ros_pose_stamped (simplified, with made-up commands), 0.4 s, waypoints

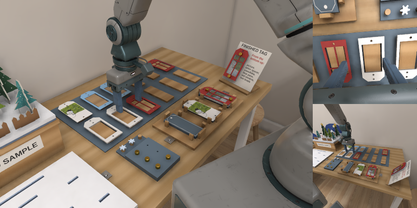R 529 137 55, 0 -1 -100, -34 94 -1, 68. Base. Camera -57 378 496, 71 -40 -58, -49 -87 1
pose: {position: {x: 0.5287, y: 0.1373, z: 0.0550}, orientation: {x: -0.173, y: 0.985, z: -0.003, w: 0.000}}
gripper: {position: 0.0685}
base: {forward: 0.0000, left: 0.0000, turn_left: 0.000}

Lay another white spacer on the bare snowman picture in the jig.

pose: {position: {x: 0.5380, y: 0.1566, z: 0.0473}, orientation: {x: -0.173, y: 0.985, z: -0.002, w: 0.002}}
base: {forward: -0.0002, left: 0.0000, turn_left: -0.001}
